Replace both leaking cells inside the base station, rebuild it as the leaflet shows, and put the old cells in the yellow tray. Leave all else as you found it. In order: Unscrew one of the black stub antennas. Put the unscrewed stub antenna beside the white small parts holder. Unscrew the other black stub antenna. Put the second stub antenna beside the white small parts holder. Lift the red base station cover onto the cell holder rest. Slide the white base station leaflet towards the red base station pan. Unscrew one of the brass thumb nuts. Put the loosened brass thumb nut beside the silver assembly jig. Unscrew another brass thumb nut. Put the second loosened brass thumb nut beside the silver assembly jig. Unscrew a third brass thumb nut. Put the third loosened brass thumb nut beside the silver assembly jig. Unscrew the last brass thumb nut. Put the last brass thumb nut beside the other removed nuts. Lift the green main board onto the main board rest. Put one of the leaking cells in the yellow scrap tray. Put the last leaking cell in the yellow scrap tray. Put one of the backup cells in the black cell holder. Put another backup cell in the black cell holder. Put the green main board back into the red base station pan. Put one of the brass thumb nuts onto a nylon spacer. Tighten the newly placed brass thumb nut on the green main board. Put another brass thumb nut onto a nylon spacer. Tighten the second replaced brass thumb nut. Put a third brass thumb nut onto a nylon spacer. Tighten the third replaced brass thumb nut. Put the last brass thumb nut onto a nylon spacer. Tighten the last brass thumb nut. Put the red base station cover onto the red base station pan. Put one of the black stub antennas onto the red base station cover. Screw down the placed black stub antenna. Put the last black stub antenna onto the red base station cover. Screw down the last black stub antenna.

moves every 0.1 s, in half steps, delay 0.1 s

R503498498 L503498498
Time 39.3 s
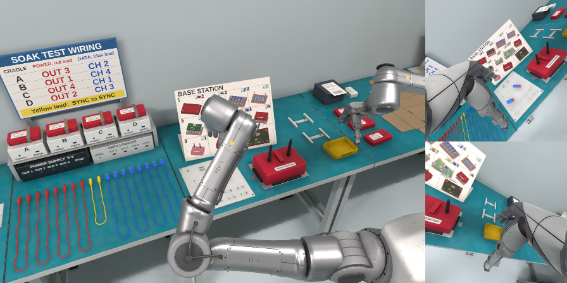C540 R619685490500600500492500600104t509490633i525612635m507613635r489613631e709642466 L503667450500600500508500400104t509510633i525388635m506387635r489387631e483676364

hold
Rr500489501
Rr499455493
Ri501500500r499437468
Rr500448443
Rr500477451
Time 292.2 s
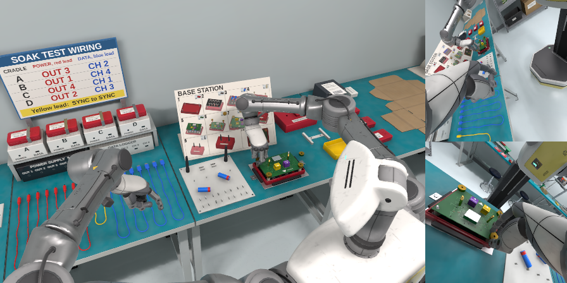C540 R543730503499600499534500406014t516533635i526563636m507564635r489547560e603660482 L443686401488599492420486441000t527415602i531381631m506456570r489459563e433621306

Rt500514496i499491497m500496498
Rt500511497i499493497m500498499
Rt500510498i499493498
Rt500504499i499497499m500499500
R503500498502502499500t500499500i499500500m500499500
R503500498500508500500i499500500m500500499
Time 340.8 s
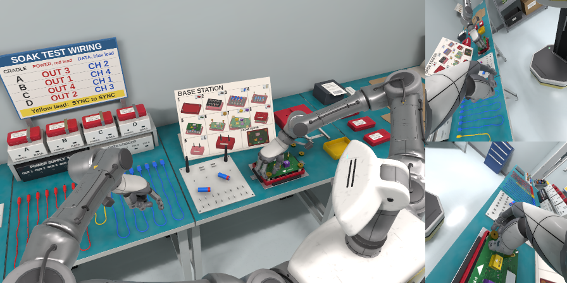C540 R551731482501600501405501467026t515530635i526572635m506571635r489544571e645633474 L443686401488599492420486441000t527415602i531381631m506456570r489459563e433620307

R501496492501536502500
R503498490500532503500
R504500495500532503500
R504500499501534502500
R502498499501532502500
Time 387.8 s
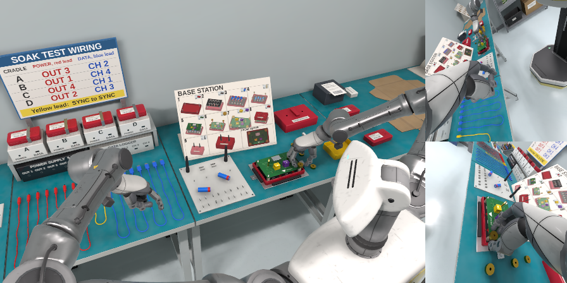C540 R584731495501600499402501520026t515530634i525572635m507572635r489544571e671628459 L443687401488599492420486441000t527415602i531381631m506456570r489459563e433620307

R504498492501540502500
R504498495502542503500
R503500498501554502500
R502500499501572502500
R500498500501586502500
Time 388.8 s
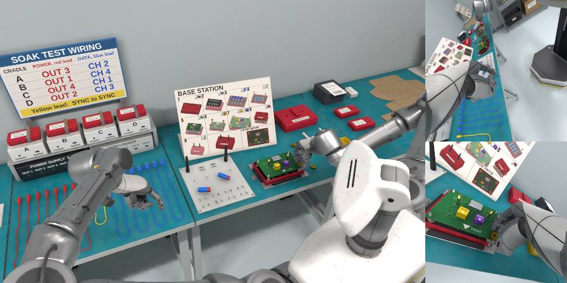C540 R584731495498600499493501600026t515530634i525572636m507572635r489544571e671643464 L443686401488599492420486441000t527415602i531381631m506456570r489459563e433620307

R500498497502602496500
R500496497501576494500
R501496494499548496500
R502498496499522496500
hold
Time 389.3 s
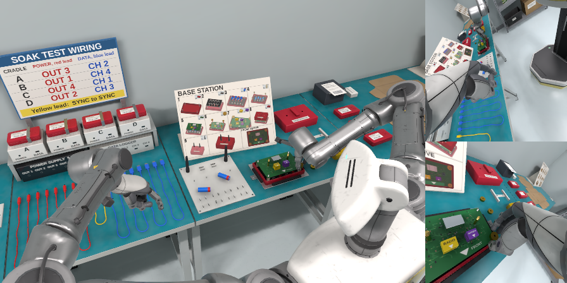C540 R584730495499600501559500581026t515530634i525572636m507572635r489544571e651644475 L443686401488599492420486441000t527415602i531381631m506456570r489459563e433620307

hold
Ri500499500
R503500498t500503500i500496500m500497500
Rt501504500i500495500m500496500
Ri500495500m500496500
R502498499500498500500t501503501m500496501
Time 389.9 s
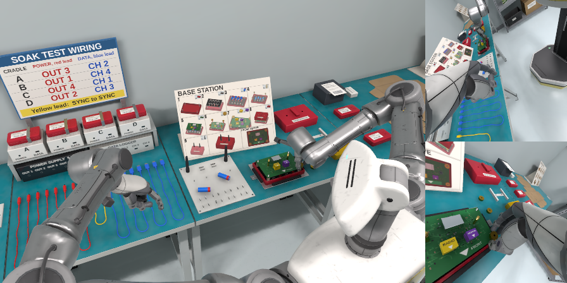C540 R584731495500600500559500581019t516533634i525568636m507568635r489544571e650644475 L443686401488599492420486441000t527415602i531381631m506456570r489459563e433620307

Rt500503500i500500499m500496500
Rt500499500m500495500
R502498499500498500500t500502499i500497499m500499499
R502498499500488500500t501508498i500494499m500497498r500500499
R500498497500474500500t501512497i499493499m500495498r500500497
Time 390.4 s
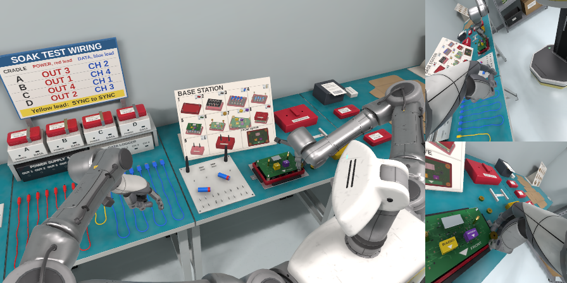C540 R584731495500600500558500581017t516533634i526568635m507565636r489544571e650644475 L443686401488599492420486441000t527415602i531381631m506456570r489459563e433620307

R500498497498454501500t501512497e536494485
R502498499498436501500t501510497r500500497
R502498499500414503500t501511497m500495498r500500497
R502500499501398502500t501512497i499493498r500500497
R502500499501388502500t501513496i499492497m499494497r500500497e590488440
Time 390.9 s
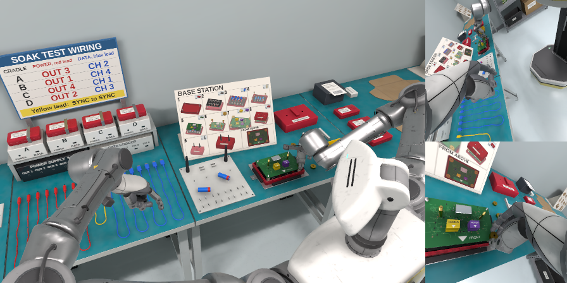C540 R584731495501600499515501599014t516535634i526566636m507565635r489544567e662644470 L443686401488599492420486441000t527415602i531381631m506456570r489459563e433620307

R502498499500386503500t501514496r500501497
R503498498500388503500t501514496r500501497
R503498498500394503500t501514496r500501497
R502498499498414504500t501514496
R500498500498436504500t501513496r500501498e492472499
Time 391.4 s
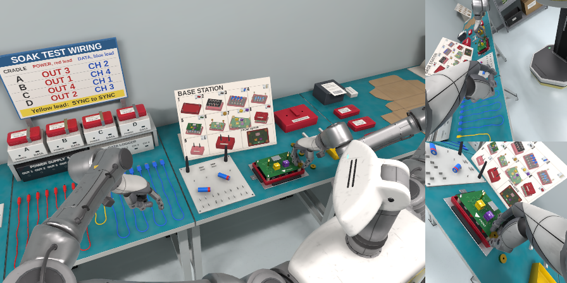C540 R584731495501600500420501560013t516536634i526565635m506565635r489545562e679639456 L443686401488599492420486441000t527415602i531381631m506456570r489459563e433620307

R500498500500450503500t501513496
R500498500500454500500t501513496r500501499
R500498500500454500500t500513496m501494498e464466515
R502498499502454499500t500513496
R502498499502454499500t500513496e478500517
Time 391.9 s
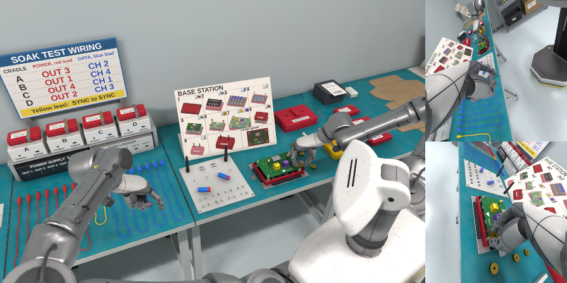C540 R584731495500600500403500523013t516536634i526565635m506564635r489546560e675632458 L443686401488599492420486441000t527415602i531381631m506456570r489459563e433620307

R500498497499454498500t500513496i498492498
R500498497499454498500t500513496e490532520
R500500497499444498500t500513496e482540526
R500500497499420498500t500513496
R499498496499398498500t500513496
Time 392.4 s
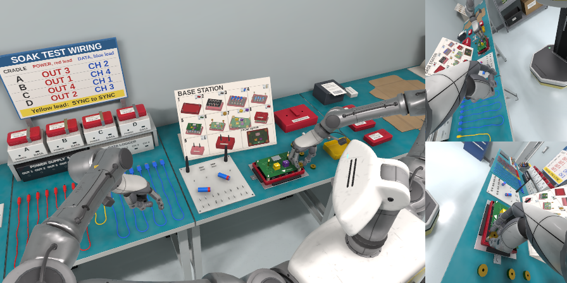C540 R584731495500600501402500480013t516536634i526566635m507565635r489546560e672636462 L443686401488599492420486441000t527415602i531381631m506456570r489459563e433620307

R499498496499388498500t500513496
R500500497498386497500t500513496
R500500497498386497500t500513496e410530550
R500498497498386497500t500513496
R500498497500386497500t500514496e413516535
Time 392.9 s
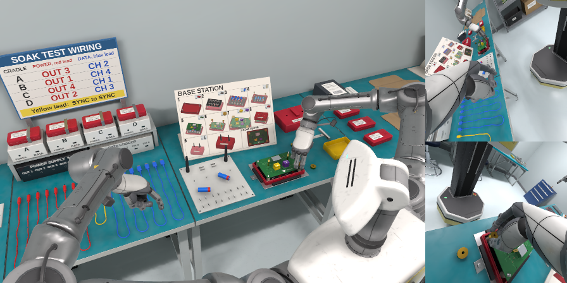C540 R584731495499600500469500405013t516535634i526565635m507565635r489546560e651646475 L443686401488599492420486441000t527415602i531381631m506456570r489459563e433620307

R500500497500388497500t500514496e415506528
R502498499502388496500t500514496e425498520
R502498499502394496500t500514496
R502500499502414496500t500514496
R502500499500440497500t500514496e474500505
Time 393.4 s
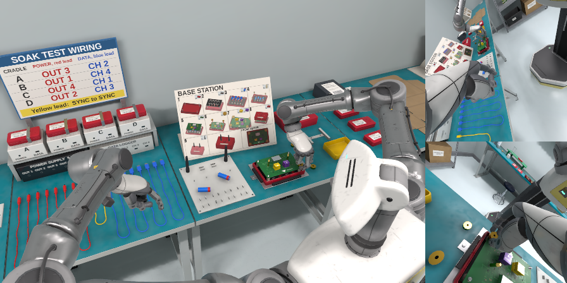C540 R584731495499600500561500421013t516535634i526565635m507564635r489546560e637646480 L443686401488599492420486441000t527415602i531381631m506456570r489459563e433620307

R503498498502470499500t500514496
Rt500514496
Rt500512496m500495498
Rt500511497i498494498m500496499
Rt500507498i499496499m500498499
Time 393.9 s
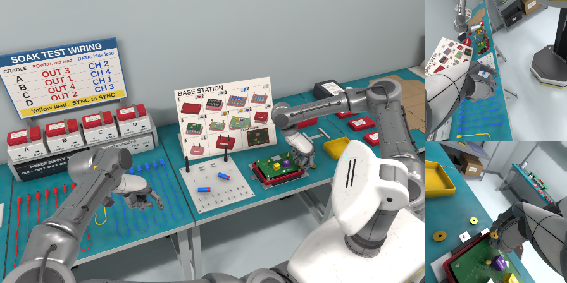C540 R584730495500600500575500434014t516535634i526565636m507565635r489546560e636645480 L443686401488599492420486441000t527415602i531381631m506456570r489459563e433620307

Rt500501500i500499500m500499500
R502500499500504500500t500499500i500501500m500501500
R502500499500510500500
R503500500500530500500i500501500m500501500
R503500500500566500500t500499500i500501500m500501500
R503498500500596500500t499496500i500504500m500504500e532502493
R503498500500610500500t499495500i500505500m500506500r500498504
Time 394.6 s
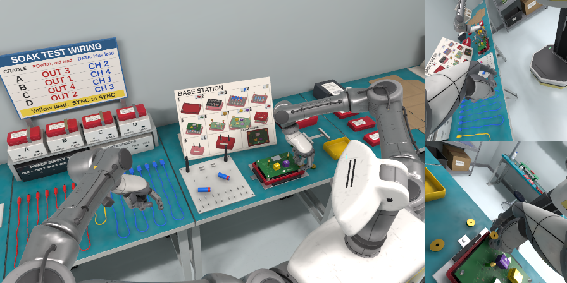C540 R584731495500600500549500413019t515532635i526567636m507567636r489546560e639646479 L443686401488599492420486441000t527415602i531381631m506456570r489459563e433620307

R502498499500612500500t500497500r500499506e555492483
R503498498498612501500t500500499i500501500m500502500r500499506
R502496499500612503500t500501500r500499506e575486470
R503498500501612502500t500501500r500499505
R502496499501612502500r500499504e580476456
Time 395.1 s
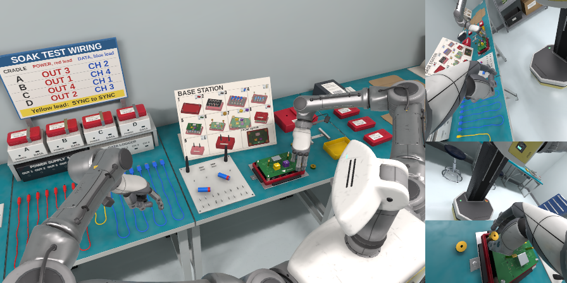C540 R584731495501600500453501412026t515529634i526572636m507572636r489544568e657643472 L443686401488599492420486441000t527415602i531381631m506456570r489459563e433620307

R503496498500612503500
R503496498502606503500e566468451
R503498498502590503500
R500496497502574503500
R500498500502568503500e523476474
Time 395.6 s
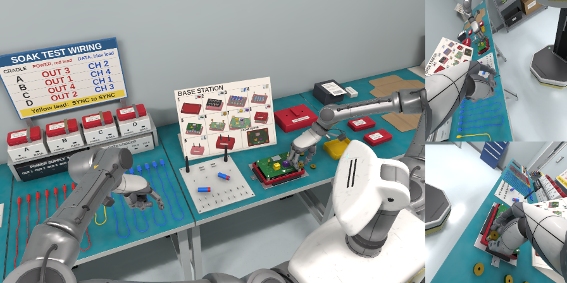C540 R585731495502600500402502482025t515530634i526571636m507571635r489543571e672636461 L443686401488599492420486441000t527415602i531381631m506456570r489459563e433620307

R499498498501562502500
R498496494501554502500e525506483
R499498493502550503500
R502500493502552503500
R502500496501560502500
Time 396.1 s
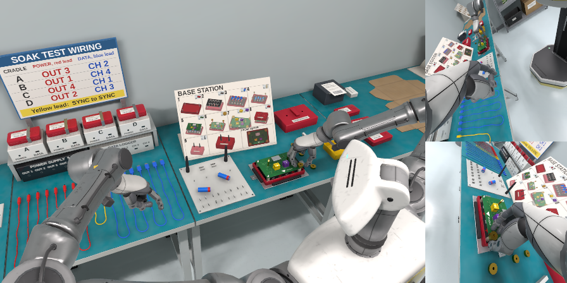C540 R584731495501600499406501533026t515530634i526571636m507571636r489543571e679637456 L443686401488599492420486441000t527415602i531381631m506456570r489459563e433620307

R500498497501574502500
R499496498501586502500
R499496498503596500500
R499498498503606500500
R499500498503610500500
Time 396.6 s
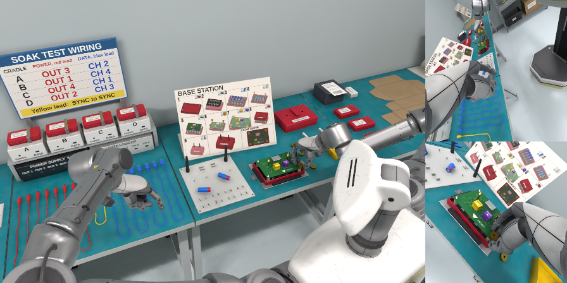C540 R584731495500600499453501588026t515530634i526571636m507571636r489543571e676645461 L443686401488599492420486441000t527415602i531381631m506456570r489459563e433620307

R499498498502612499500e409524565
R499498498500612497500
R500498497501604494500
R499498496501578494500
R501496494499550496500e443500524
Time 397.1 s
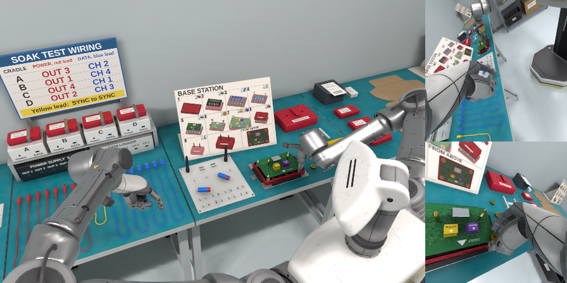C540 R584731495498600500546501589026t515530634i526571636m507571636r489543571e656650474 L443686401488599492420486441000t527415602i531381631m506456570r489459563e433620307

R502496496499524496500
hold
hold
hold
R502500499t500502500i500497500m500497500
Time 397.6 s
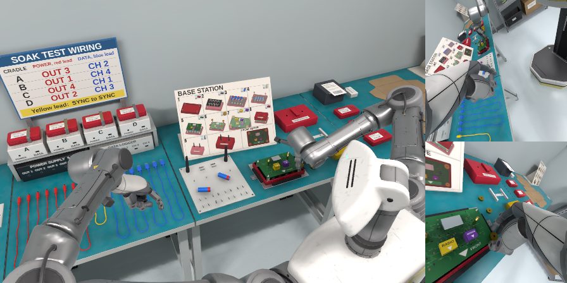C540 R584730495500600500559500581026t515530634i526571636m507571636r489543571e652649475 L443686401488599492420486441000t527415602i531381631m506456570r489459563e433620307

R501500502t501505500i500494500m500495500
Rt501505500i500494500m500494500
Rt501505500i500494500m500494500
Rt500500499i500494500m500494500
R502500499500498500500i500494499m500499499
Rt501505499i499498499m500497498
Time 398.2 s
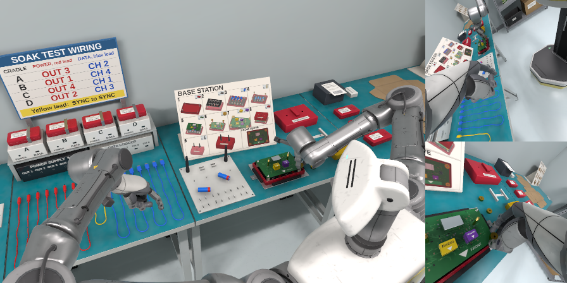C540 R584730495500600500559500581016t515532634i526563636m507565637r489543571e652649475 L443686401488599492420486441000t527415602i531381631m506456570r489459563e433620307

R500498497501496502500t501512498i499497499m500495498r500500499
R500498497501488502500t502516496i498495498m500493497r500500497
R502498499500476500500t501513497i499495498m500493498
R502498499500454500500t501511497r500500497
R502498499500434500500t501511497r500500497
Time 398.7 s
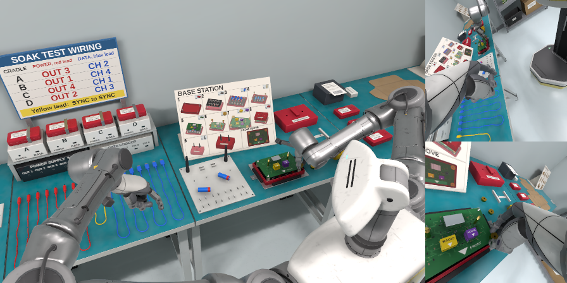C540 R584730495500600500548500588014t516534634i526563636m507565636r489543568e656649474 L443686401488599492420486441000t527415602i531381631m506456570r489459563e433620307

R503498498498414501500t501513496i499494498m499492496r500500497
R503500498500398503500t501515496r500500497e587482445
R503498498500388503500t501516495i498493497m499491496r500501497
R503498498500386503500t501516496i498493498m500492497r500501497
R504498499500390503500t501516496r500501497
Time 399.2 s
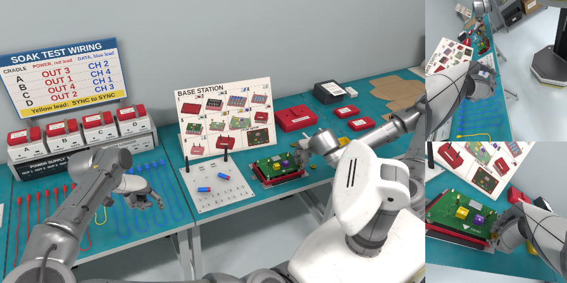C540 R584731495501600499465501594013t516534634i526563635m506565636r489544563e676645461 L443686401488599492420486441000t527415602i531381631m506456570r489459563e433620307

R504500499500394503500t501516496r500501498
R503500500500410503500t501515495
R503498500500430503500t501515495r500502499e489470499
R503498500500444503500t501515495
R502500503498446501500t501515495
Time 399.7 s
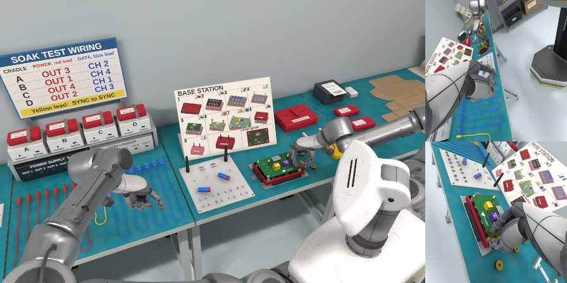C540 R584731495501600500409501541013t516534634i526563636m507565636r489546561e679638456 L443686401488599492420486441000t527415602i531381631m506456570r489459563e433620307

R502500503500448500500t501515495
R501498502500448500500t501515495e475494520
R502500499499446498500t501515496
R502500499499446498500t501515496e483528523
R500500500499432498500t501514496i498492497
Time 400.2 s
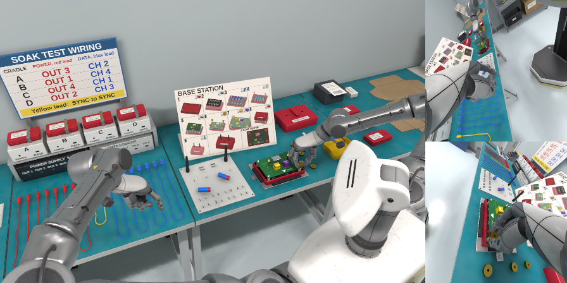C540 R584731495500600500400500499013t516534634i526563636m507565636r489547560e674636459 L443686401488599492420486441000t527415602i531381631m506456570r489459563e433620307

R502500499499408498500t501515496
R499498498497392500500t501514496
R499498498497388500500t501514496
R499498498497388500500t501515495
R499500498499386498500t501515495e410530547
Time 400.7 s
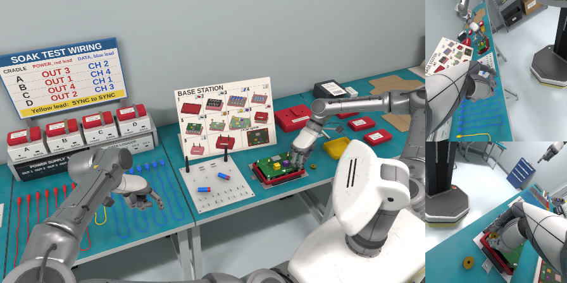C540 R584730495500600501439500421014t516534634i526563636m507565636r489547560e659646472 L443686401488599492420486441000t527415602i531381631m506456570r489459563e433620307

R499498498499386498500t501515495
R499498498500386497500t501515496e415516533
R499500498500386497500t501515496e420506527
R498498497500388497500t500515496e428498521
R498498497500402497500t500515496
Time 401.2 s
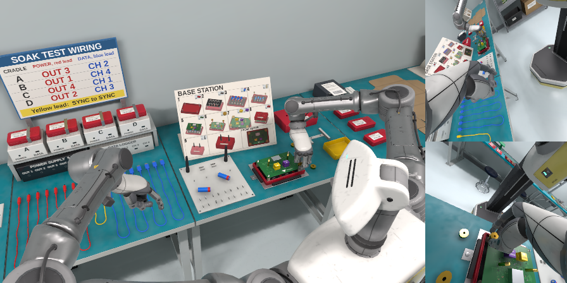C540 R585731495499600500535501406014t516534634i526563636m507565636r489547560e641649479 L443686401488599492420486441000t527415602i531381631m506456570r489459563e433620307

R498498497500422497500t500515495
R499498498500450497500t500515495
R499498498500476500500t500515495
Rt500515496
Rt500510497i499494498m499493497
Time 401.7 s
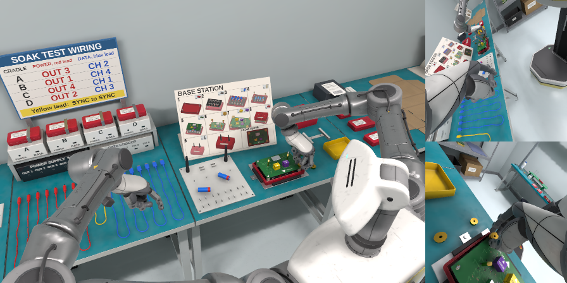C540 R584730495500600500575500434014t516534634i526563636m507565636r489547560e637649480 L443686401488599492420486441000t527415602i531381631m506456570r489459563e433620307

Rt500511497
Rt500506499i500497499m500497499
R500500497502502499500t500501500i499500500m501500500
R500500497502506499500t500499500i499500500m501501500
R500500497500512500500i499501500
R502500499500540500500t500499500m500501500e506500498
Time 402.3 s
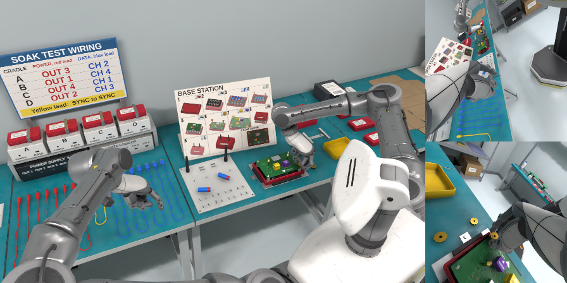C540 R584730495500600500573500432017t516532634i526564636m507567636r489547560e637649480 L443686401488599492420486441000t527415602i531381631m506456570r489459563e433620307

R502498499500580500500t500499500i500501500m500501500
R502498499500604500500t499495499i500505499m500506499r500499501e537494489
R502498499500612503500i500508499r500498505
R502498499500614503500t500497500i500506500m500503500r500499506e562490479
R504498499500614503500t500500501i500502500r500499506
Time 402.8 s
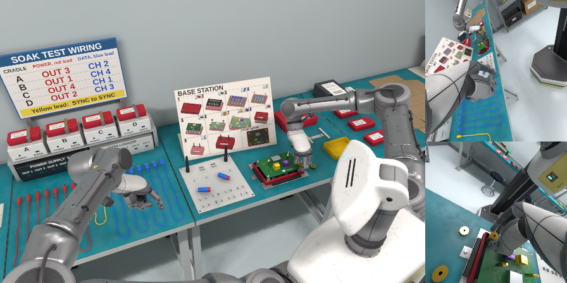C540 R584731495501600501504501400028t515528634i526572635m507572635r489545563e648648477 L443686401488599492420486441000t527415602i531381631m506456570r489459563e433620307

R504498499500612503500t500502500r500499505
R504496499500612503500r500499504e579476459
R502496499501614502500r500499503
R502498499501614502500
R503498498501602502500
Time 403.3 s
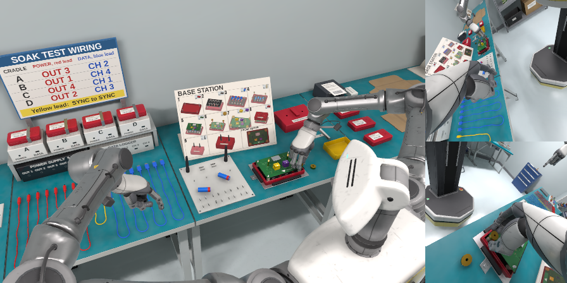C540 R584731495502600500417502444026t515529634i526572635m507572636r489544571e668641466 L443686401488599492420486441000t527415602i531381631m506456570r489459563e433620307

R503496498501584504500e542470463
R500498497502570503500
R500498497502566503500
R501498494502562503500
R499498493502556503500
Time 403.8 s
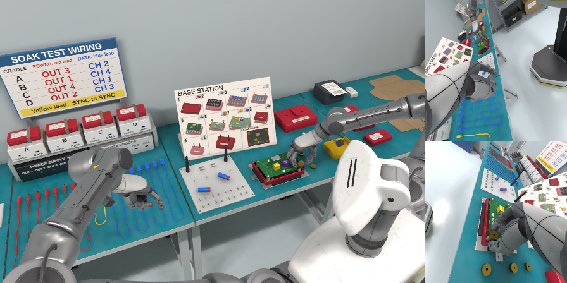C540 R584731496501600499401501512026t515530634i526572635m507571636r489543571e677636458 L443686401488599492420486441000t527415602i531381631m506456570r489459563e433620307

R499498493501554502500e526532488
R501500494501560502500
R500500497503576500500e520550497
R499498498504588502500
R500496500502576503500
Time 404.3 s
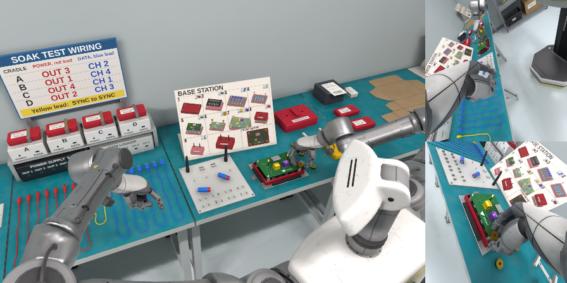C540 R584731495501600499424502565026t515530634i526572635m507572636r489543571e682646456 L443686401488599492420486441000t527415602i531381631m506456570r489459563e433620307

R499494498504554502500
R500498497502528499500
R500498497
hold
hold
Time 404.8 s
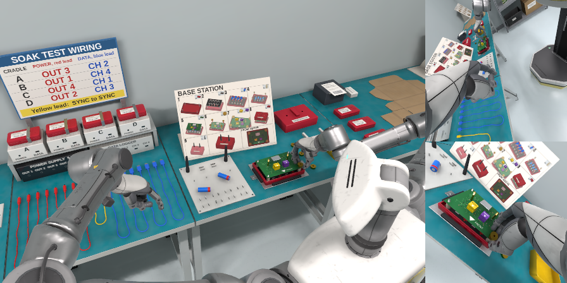C540 R584730495500600500450500587026t515530634i526572635m507572636r489543571e680648458 L443686401488599492420486441000t527415602i531381631m506456570r489459563e433620307

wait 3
R499500498
hold
R500500497
hold
R500498497
Rt500502500i500497500m499496499
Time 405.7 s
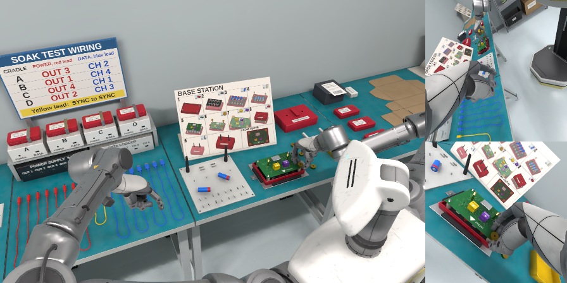C540 R584731495500600500450500586026t515530634i526572635m507572636r489543571e680649458 L443686401488599492420486441000t527415602i531381631m506456570r489459563e433620307

R500496497t501503500i500496500m499494499
Ri500496500
R502496499t500503500i500495500m500496500
R502498499500498500500i500495500m500501500
Rt500500501i500495500
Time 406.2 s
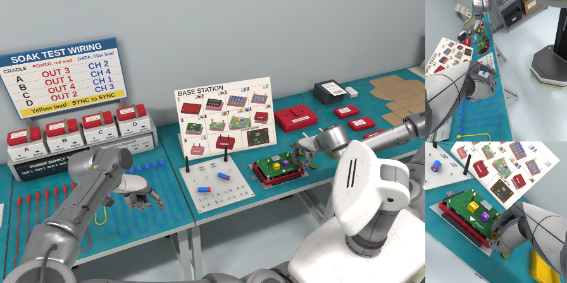C540 R584730495500600500449500586017t516532634i526566636m506566635r489543571e680648458 L443686401488599492420486441000t527415602i531381631m506456570r489459563e433620307

Rt500502499i500499499m500498499
Rt501508498i499497499m500495499r500500498
R503498498500494500500t500507498r500500497
R502498499500482500500t500507498i499496498r500500497
R502498499500468500500t500507498i499495498m500496498r500500497
R502498499500448500500t500509498i499494498m500495498r500500497
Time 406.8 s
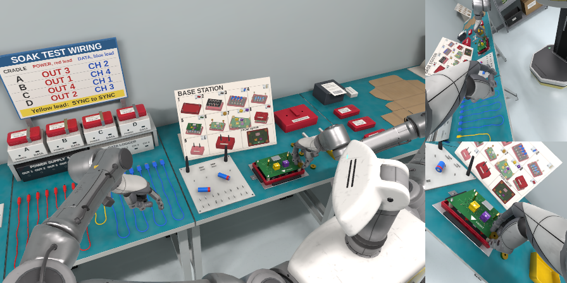C540 R584730495501600500442501581015t516534634i526565635m506565635r489543568e681647457 L443686401488599492420486441000t527415602i531381631m506456570r489459563e433620307

R500498497500434500500t500510497m500495498r500500497
R500498497498432501500t500511497i499494498m500494498r500501497e495468496
R502498499498436501500t500511497r500501497e485458504
R502496499501438502500t500510497r500501497
R503498500501438502500t500511497
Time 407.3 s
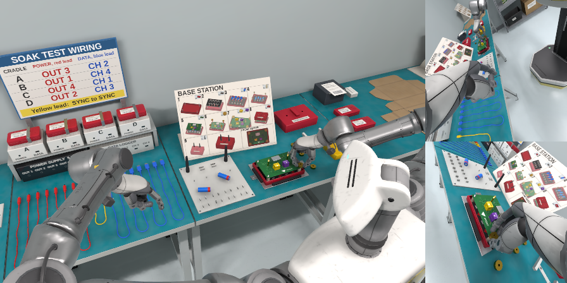C540 R584730495501600499410501543014t516535634i526565635m507565635r489544563e681641456 L443686401488599492420486441000t527415602i531381631m506456570r489459563e433620307

R502498499500440500500t500511497r500501498
R500498497499440498500t500510497
R499498498499436498500t500510497m500494497r499502499
R500498497499418498500t500510497e451514541
R499498496499402498500t500510497
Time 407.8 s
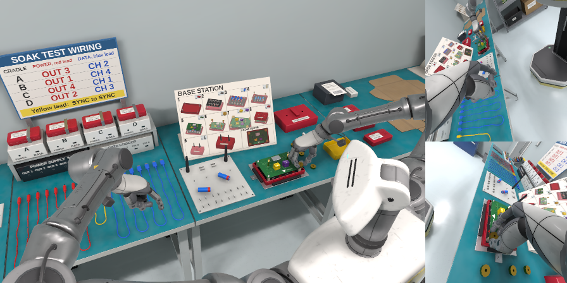C540 R584730495500600501401500483014t516535634i526565635m507564635r489546560e672638462 L443686401488599492420486441000t527415602i531381631m506456570r489459563e433620307

R498496497499390498500t500510497
R498498497499386498500t500511497
R500498497499384498500t500511497e406528555
R500498497498384497500t499511497
R499498496499384496500t499511497
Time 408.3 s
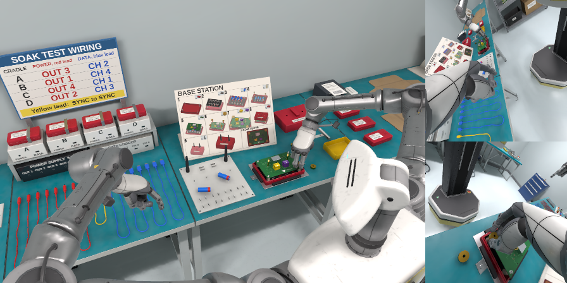C540 R584730495499600501451500413014t516534634i526565635m507564634r488547560e658644472 L443686401488599492420485441000t527415602i531381631m506456570r489459563e433620307

R500498497500384497500t499511497e416518532
R500498497500384497500t499511497i499495499
R500498497502388496500t499511497
R500498497502406496500t499511497e451504512
R502498499502428496500t499511497
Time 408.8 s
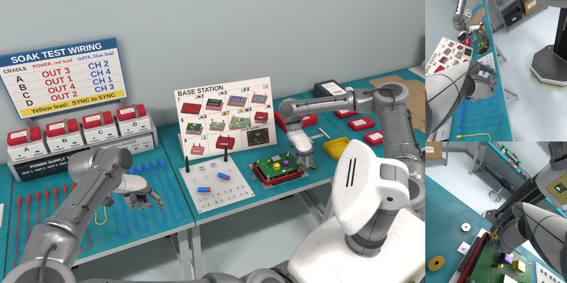C540 R584730495498600499549500413014t516534634i526565635m507564634r488547560e640648479 L443686401488599492420486441000t527415602i531381631m506456570r489459563e433620307

R500498500503458498500t499511497
Rt499511497
Rt499511497
Rt499510497
Rt499510497
